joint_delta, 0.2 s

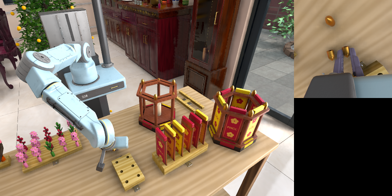R joints 35 74 51 82 -65 83 -153, 582 -41 18, -38 20 -90, 47 88 0, 15. Torso joints 524. Camera 1103 -141 615, -72 39 -57, 50 87 -4

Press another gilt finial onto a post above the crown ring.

R508485513512497505506485
